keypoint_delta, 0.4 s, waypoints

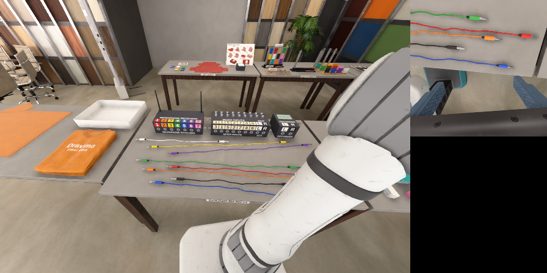R 499 396 311, 0 100 0, 99 0 13, 110. Base. Camera 1490, 0 68 74, 100 0 0

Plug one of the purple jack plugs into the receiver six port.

R415521524549500502440501520 B500500500
